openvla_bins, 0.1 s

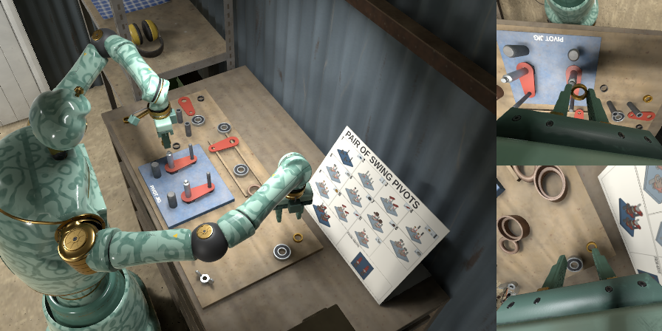R 118 146 1357, -1 65 76, 98 -14 13, 48. L -265 -80 1499, 1 65 76, -32 -71 62, 29. Base. Camera 1233, -1 -66 -75

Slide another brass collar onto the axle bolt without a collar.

136 138 134 129 137 138 111 129 133 129 128 128 128 0 128 128 128
